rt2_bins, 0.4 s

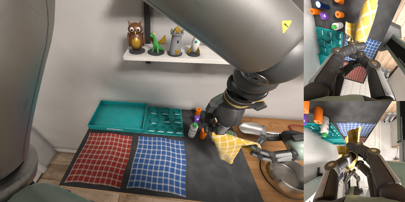R 453 -261 202, -14 81 -57, -97 -22 -8, 0, tips 0 -4 145, 23 -8 143, 0 11 149, -23 -6 143. L 437 -90 289, 17 4 -98, -94 -29 -18, 0, tips 0 -5 140, 23 15 138, 0 -16 152, -23 15 139. Base. Camera 133 22 651, 69 23 -69, 31 -95 0

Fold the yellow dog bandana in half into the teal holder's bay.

0 129 125 158 103 119 118 255 128 128 128 128 128 128 128 128 128 128 128 128 127 128 111 128 128 126 255 128 128 128 128 128 128 128 128 128 128 128 128 128 128 128
